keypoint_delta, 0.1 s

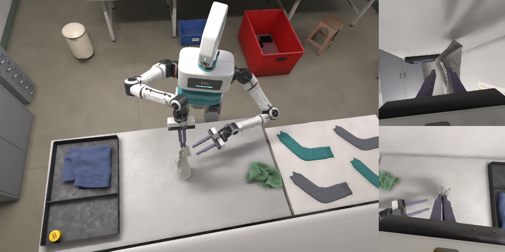R 39 1088 443, 11 90 -42, -99 8 -9, 4. L 126 1280 488, -85 26 -45, 47 0 -88, 40. Base. Camera 1429, 6 89 45, 100 -7 0

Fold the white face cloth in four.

R500500500496500500504499500 L497501499501500499501500499 B500500500
